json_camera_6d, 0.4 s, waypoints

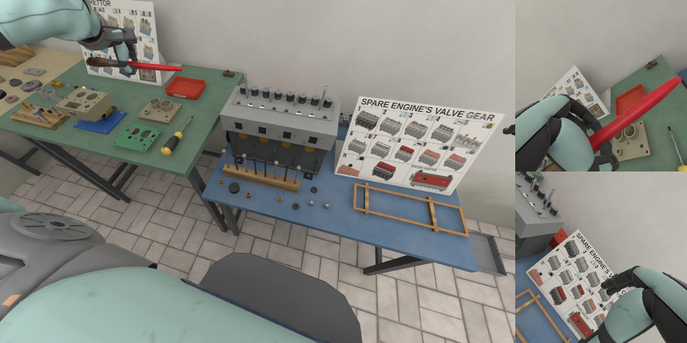R 457 -34 328, 3 54 84, 13 -83 54, 81, tips 13 -10 103, 18 89 104, 3 90 105. L -307 -258 493, -1 45 89, 19 88 -44, 4, tips 15 -27 90, 15 -49 90, 5 -38 52. Base. Head 20 52. Camera 1389, -3 -54 -84
{"right": {"position": [0.457, -0.034, 0.328], "rotation": [-0.991, -0.091, 0.100, 0.130, -0.835, 0.535], "gripper": 0.081, "thumb": [0.013, -0.010, 0.103], "index": [0.018, 0.089, 0.104], "middle": [0.003, 0.090, 0.105]}, "left": {"position": [-0.307, -0.258, 0.493], "rotation": [0.982, -0.164, 0.097, 0.190, 0.876, -0.442], "gripper": 0.004, "thumb": [0.015, -0.027, 0.090], "index": [0.015, -0.049, 0.090], "middle": [0.005, -0.038, 0.052]}, "base": [0.000, 0.000, 0.000], "head": [0.346, 0.908]}

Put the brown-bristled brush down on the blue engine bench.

{"right": {"position": [0.457, -0.034, 0.328], "rotation": [-0.991, -0.091, 0.100, 0.130, -0.835, 0.535], "gripper": 0.081, "thumb": [0.013, -0.010, 0.103], "index": [0.018, 0.089, 0.104], "middle": [0.003, 0.089, 0.105]}, "left": {"position": [-0.204, -0.192, 0.486], "rotation": [0.956, 0.081, -0.281, -0.225, 0.819, -0.527], "gripper": 0.000, "thumb": [0.017, -0.046, 0.078], "index": [0.019, -0.033, 0.080], "middle": [0.005, -0.038, 0.052]}, "base": [0.000, 0.000, 0.000], "head": [0.346, 0.908]}
